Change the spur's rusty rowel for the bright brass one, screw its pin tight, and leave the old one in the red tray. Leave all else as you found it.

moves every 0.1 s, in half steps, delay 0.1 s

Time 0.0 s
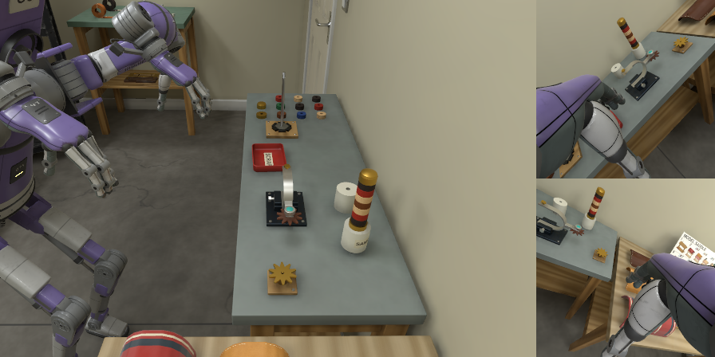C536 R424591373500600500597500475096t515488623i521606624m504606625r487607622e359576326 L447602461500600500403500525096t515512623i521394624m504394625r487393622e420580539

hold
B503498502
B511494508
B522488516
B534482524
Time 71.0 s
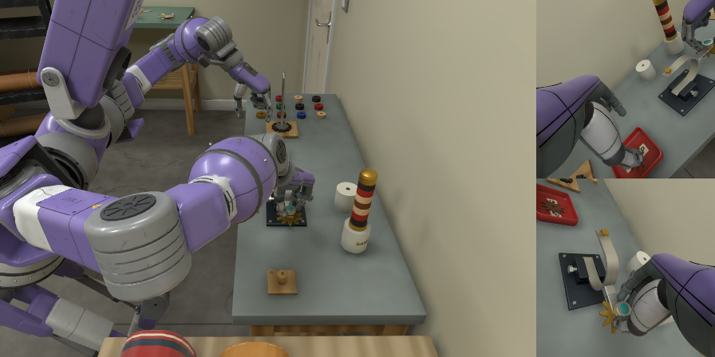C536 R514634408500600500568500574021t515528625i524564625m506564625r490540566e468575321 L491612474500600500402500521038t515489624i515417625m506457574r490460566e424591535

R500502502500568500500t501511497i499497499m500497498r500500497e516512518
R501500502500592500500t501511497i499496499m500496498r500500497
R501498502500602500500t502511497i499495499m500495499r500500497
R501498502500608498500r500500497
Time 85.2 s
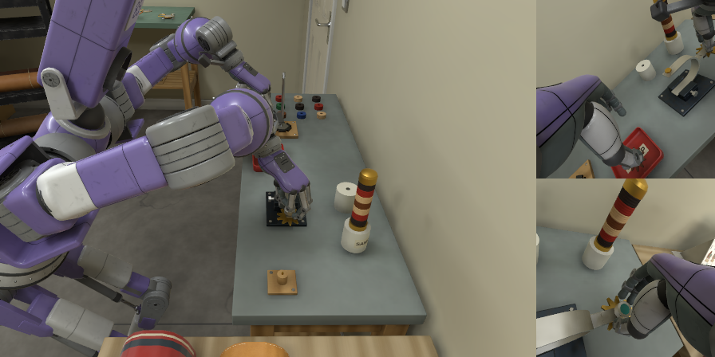C536 R515634408500600500582500442028t514525624i524568625m506569625r490540566e477564355 L491612475500600500402500521038t515489624i515417625m506457574r490460566e424591535

R498500500500394500500
R500500498500392500500e474524401
R500500498500390500500
R500500498500398500500
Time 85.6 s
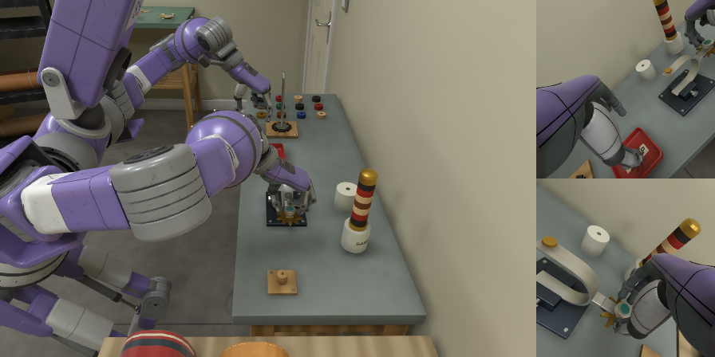C536 R514634408500600499598500518028t514525624i524568625m506569625r490540566e472567334 L491612475500600500402500521038t515489624i515417625m506457574r490460566e423591535

R502502499501406502500
R504502499501424502500t501502500i500499500m500497500e489524467
R504500499502456500500t501504500i500497500m500496500
Rm500495500
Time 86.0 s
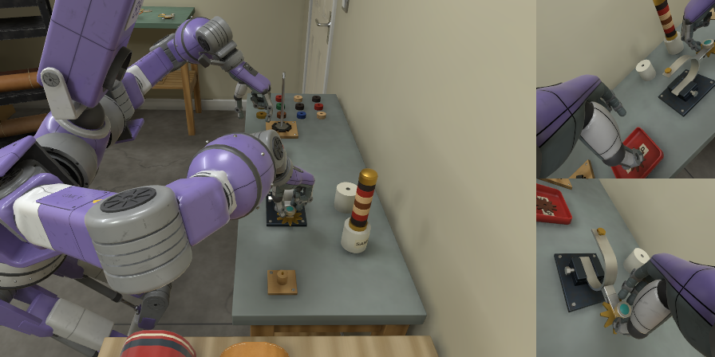C536 R514634408500600500569500572026t515526624i524568625m506567625r490540566e468573322 L491612474500600500402500521038t515489624i515417625m506457574r490460566e423591535

Rt500503500i500497500m500496500
R500500500500508500500t500498500i500497500e502504500
R500502500500540500500i500497501e509514506
R500502500500572500500t500501500i500502501e518514521
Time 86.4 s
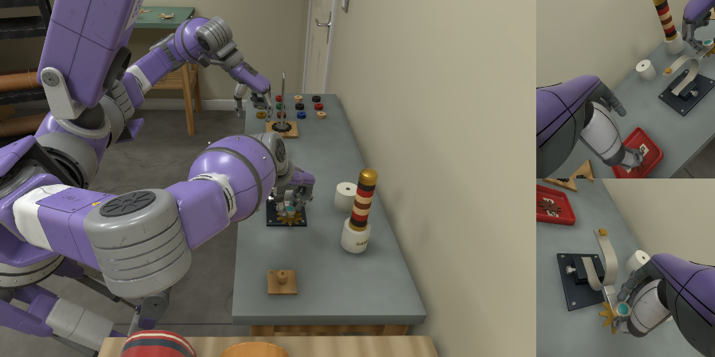C536 R514634408500600500571500570022t515527624i524564625m506563625r490540566e468574322 L491612475500600500402500521038t515489624i515417625m506457574r490460566e424591535

R500500502500592500500t501507499i500500499m500497499r500500499
R500498502500602500500t501512498i499497499m500495498r500500497
R500498502500612500500t501512497i499496499m500494498
R501500502500612500500m500493497r500500497
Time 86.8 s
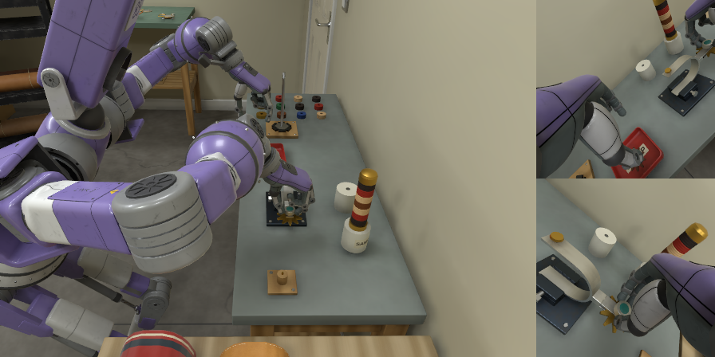C536 R514634408500600500600500509019t514530624i523563625m506563625r490540564e473574330 L491612474500600500402500521038t515489624i515417625m506457574r490460566e424591535

R502500500498612500500t502512497i500495499m500492497r500500497e527478605
R500500500498610500500i500496499e518478607
R500498500498610500500r500500497
R500500500498610500500e512506589
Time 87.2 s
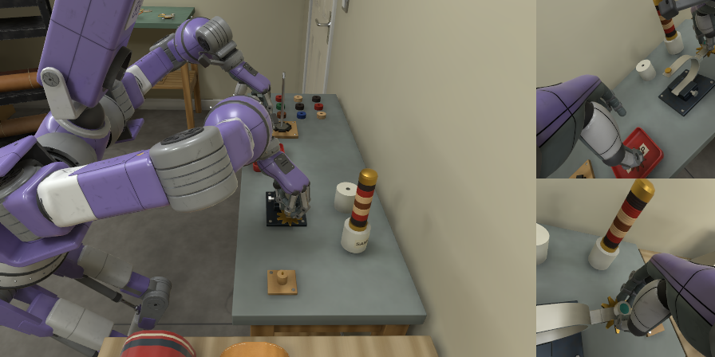C536 R514634408500600501575500433018t514530624i524562625m506563625r490540561e478569350 L491612475500600500402500521038t515489624i515417625m506457574r490460566e424591535

R500500500500610502500r500501497e505500585
R500500500500612502500e500502578
R500498502500582500500t501506499i500498500m500497499r500500499
R500498502498538500500t499500500i500501500m500501500r500499502
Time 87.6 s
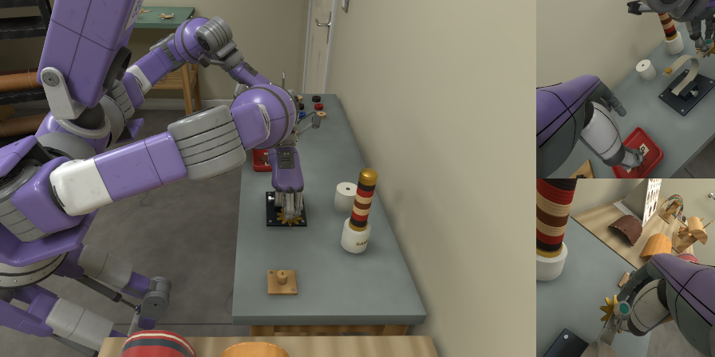C536 R514634408500600500504500400018t515530624i524563625m506563625r490541557e480570368 L491612475500600500402500521038t515489624i515417625m506457574r490460566e424591535

Rt500499500
R500500500500500500500t500498500i500501500m500501500
Rt500498500i500502500m500502500
Rt500497500i500503500m500503500
hold
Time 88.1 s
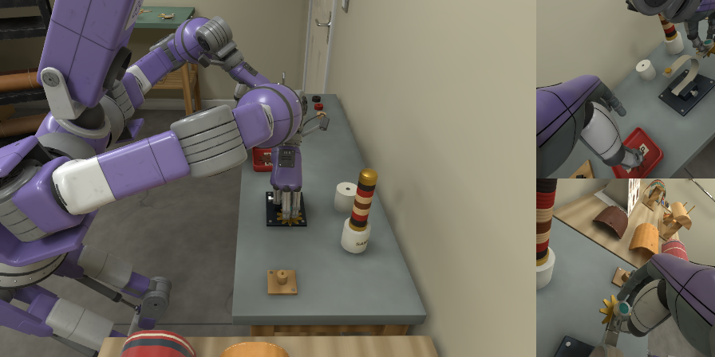C536 R514634408500600500496500400022t514528624i524565625m507565626r490540559e480571371 L491612475500600500402500521038t515489624i515417625m506457574r490460566e424591535

Ri500502500m500503500r500500503
R500500500500498500500t501499500i500502500r500500505
R500500500500484500500r500500505
R500500500500444500500
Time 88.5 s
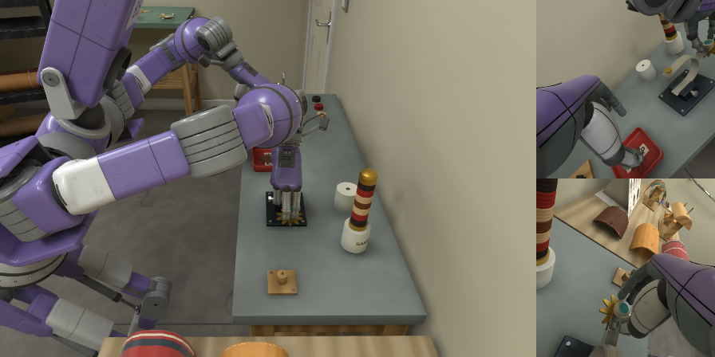C536 R514634408500600500497500400028t514525624i524568625m507569626r490540562e480571370 L491612475500600500402500521038t515489624i515417625m506457574r490460566e424591535

R500500500500408500500r500500502e489468450
R500498500500394500500
R498500500500392500500
R500500500500390500500
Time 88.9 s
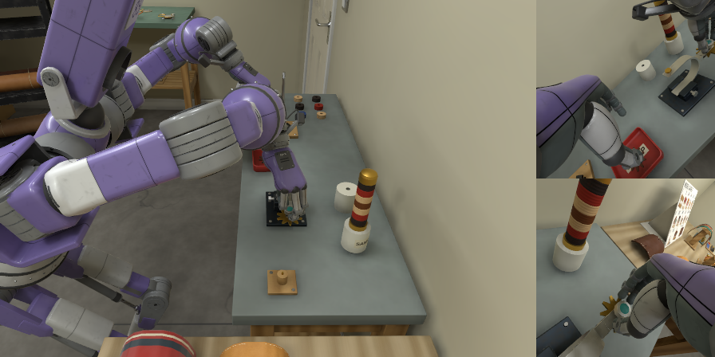C536 R514634408500600500551500414029t515525624i524569625m507569626r490540566e478566362 L491612475500600500402500521038t515489624i515417625m506457574r490460566e423591535

R500500500500392500500e479492407
R500500500500392500500
R499500498500392500500
R500500498500392500500
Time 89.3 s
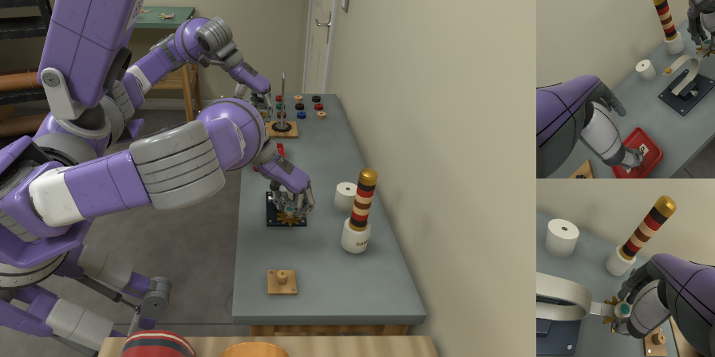C536 R514634408500600500598500478029t515525624i524569625m507569626r490540566e474565342 L491612475500600500402500521038t515489624i515417625m506457574r490460566e424591535

R500500498500394500500e473532415
R500500500501402502500
R502500500501410502500m500498499
R504500499502440500500t500505500i500496500m500494499
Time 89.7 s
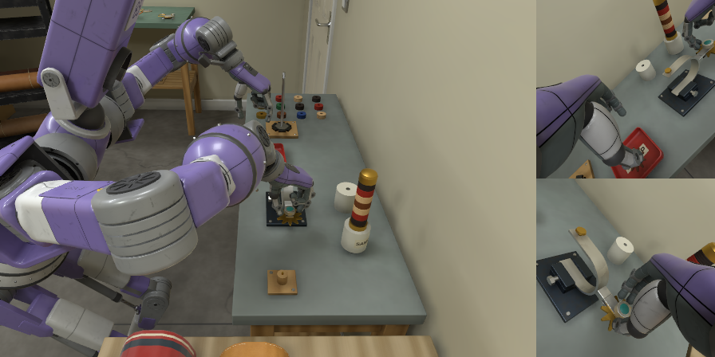C536 R514634408500600499585500553029t515525624i524569625m507569626r490540566e469571325 L491612474500600500402500521038t515489624i515417625m506457574r490460566e424591535

R502502499502474500500
Rt500505500i500496500m500495500
R500500500500502500500t500501500i499500500m500501500
R500500500500526500500t501505498i499499499m500499499r500500499e503500505
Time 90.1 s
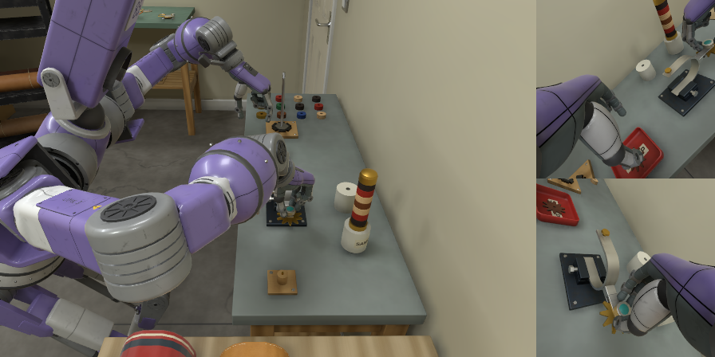C536 R514634408500600500567500574022t515528624i524565625m507564625r490540566e468575321 L491612475500600500402500521038t515489624i515417625m506457574r490460566e424591535

R500502500500558502500t501510497i499497499m499496498r500500497e512510511
R502500500500582502500t501512497i500495499m499495498
R501500502500598500500r500500497
R501500502500608498500t502511497m500495499r500500497
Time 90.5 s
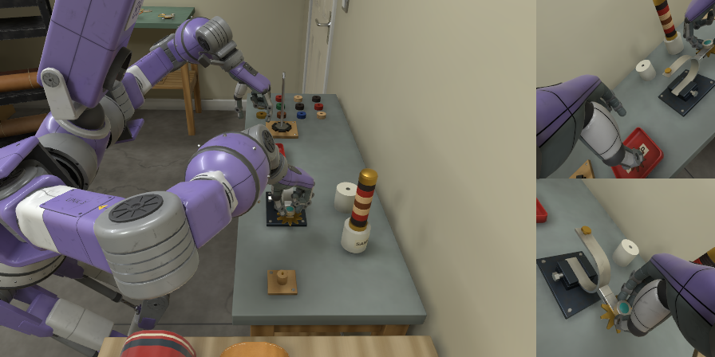C536 R514634408499600500589501546018t514530624i523564625m506563624r490540563e470576324 L491611474500600500402500521038t515489624i515417625m506457574r490460566e424591535

R501500502500612498500i499496499r500500497
R501500502498612500500r500500497
R501500502498612500500i499496499r500501497e524480608
R502500500498610500500
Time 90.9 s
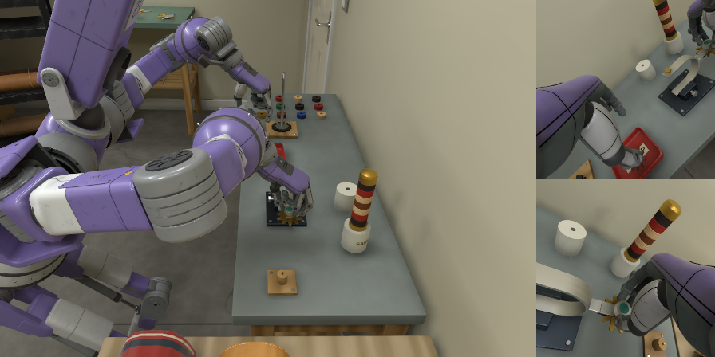C536 R514634408500600501595500468018t514530624i523563625m506563625r490540560e477571342 L491612474500600500402500521038t515489624i515417625m506457574r490460566e424591535

R502500500500610500500e513502591
R500500500500610502500t503512497r500501498e507500586
R500500500498612501500e501498584
R500500500498604500500t502508498i500497499m500497499r500501499e500504570
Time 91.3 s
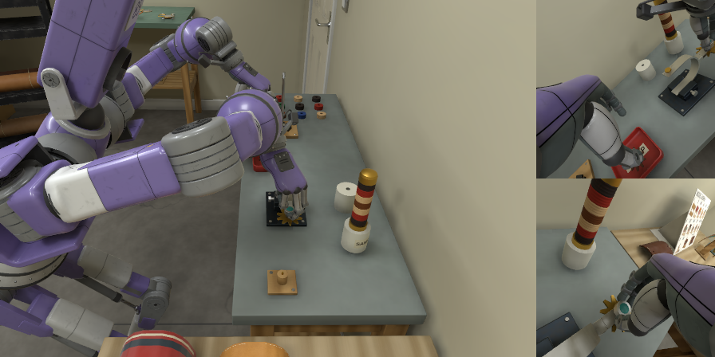C536 R514634408500600501543501410018t514530624i523563625m506563625r490541557e480570361 L491612475500600500402500521038t515489624i515417625m506457574r490460566e424591535

R500500500500560500500t500502500i500499500m500499500r500500501
R500500500500520500500t499499500i500501500m500501500r500499502
Rt500499500m500501500r500499501
R500500500t500498500i500502500m500502500
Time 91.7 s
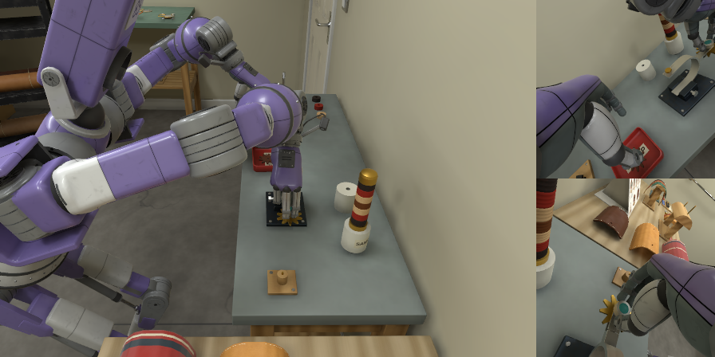C536 R514634408500600500496500400020t514529624i524564625m506564625r490542557e480571370 L491612474500600500402500521038t515489624i515417625m506457574r490460566e424591535

Rt500498500i500503500m500503500
Rt500498500
Rt501498500m500503500r500499503
Rt501498500i500501500r500499506
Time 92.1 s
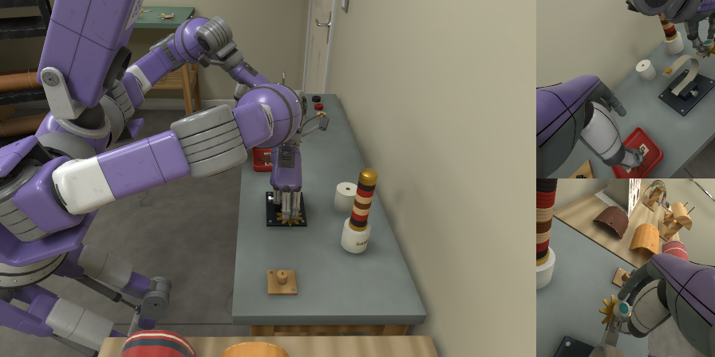C536 R514634408500600500496500400025t513527624i524567625m506567625r490541557e480571370 L491612475500600500402500521038t515489624i515417625m506457574r490460566e423591535

R500500500500494500500i500501500r500499506
R500500500500458500500r500500505
R500500500500416500500i500501500
R500498500500394500500
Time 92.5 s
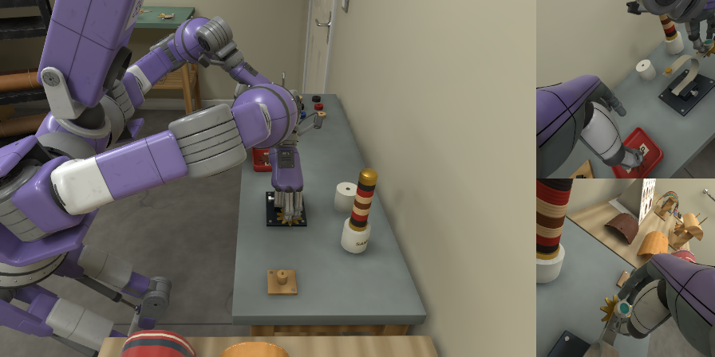C536 R514634408500600500517500401028t514525624i524568625m506569625r490540565e480570369 L491612475500600500402500521038t515489624i515417625m506457574r490460566e423591535

R500498500500390500500r500500501e484472426
R500500500500390500500
R498500500500392500500
R498500500500392500500
